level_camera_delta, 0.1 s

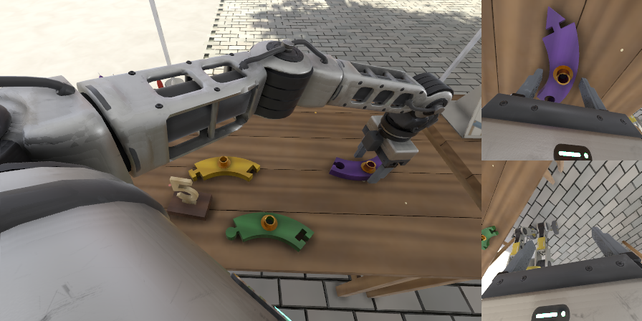R 441 170 -77, 0 100 0, 79 0 -61, 110. L 323 426 318, 0 100 0, 7 0 -100, 72. Base. Head 37 52. Camera 457, 0 79 62, 100 0 0

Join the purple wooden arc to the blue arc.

L500515500500500500500 B500500500
